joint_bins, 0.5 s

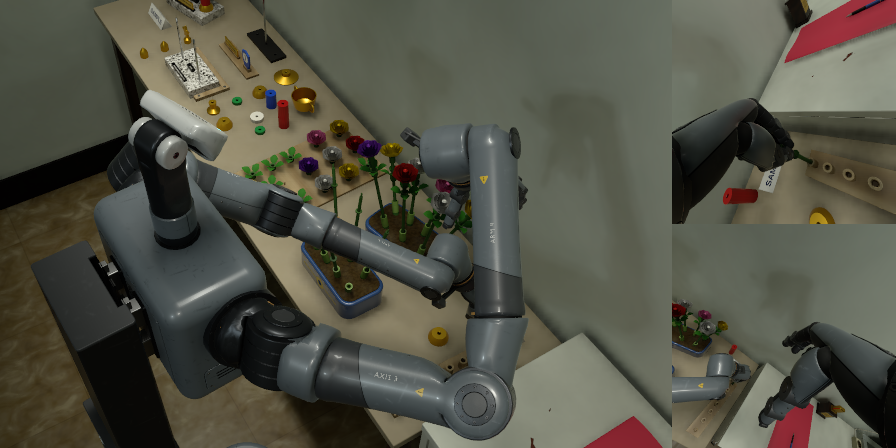R joints 68 73 -24 110 -103 100 -135, 500 -176 1366, 0 0 -100, 100 0 0, 96, tips 17 -13 122, 29 106 124, 6 107 125, -18 107 121. L joints 51 -1 -59 52 38 -44 10, 609 -169 904, 0 0 -100, -65 76 0, 0, tips 17 -39 123, 24 -51 124, 6 -54 124, -13 -40 64. Torso joints 802. Base. Camera -193 -765 2333, 37 54 -76, 83 -56 1

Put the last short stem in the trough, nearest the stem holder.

128 128 128 128 128 128 128 255 128 128 128 128 128 128 128 128 128 128 128 128 128 131 130 136 127 123 130 0 128 128 128 128 129 128 128 129 128 128 128 124 128 128 128 128
